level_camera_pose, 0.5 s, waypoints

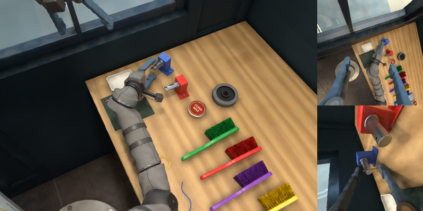R -9 806 633, 36 39 85, -2 91 -41, 56. L -186 493 532, 22 95 22, 97 -21 -7, 124. Camera 851, 2 86 50, 100 -2 0
R498701408536539585498591459056 L454623383522595522597479493124

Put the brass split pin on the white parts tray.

R498700409536539585502590458044
